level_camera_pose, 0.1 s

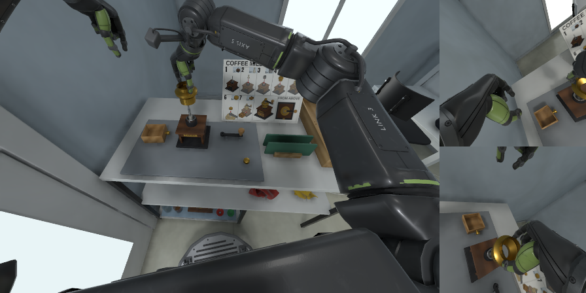R -121 266 483, 0 100 0, -60 0 80, 35, tips 15 13 124, 15 81 126, 6 45 62, -10 42 56, -22 42 51. L -300 164 508, 0 100 -1, 0 -1 -100, 19, tips 15 -23 124, 15 -71 125, 6 -44 74, -10 -40 66, -21 -39 60. Base. Camera 559, 0 78 62, 100 0 0
R470567371500600500440500580035t500500500i500500500m500500500r500500500l500500500 L425541377500600499500499400019t500500500i500500500m500500500r500500500l500500500 B500500500

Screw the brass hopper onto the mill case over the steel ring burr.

R468568373499600501442499581020t501517498i501483498r500499501l501499500 L425541377500600499500499400018r500500499
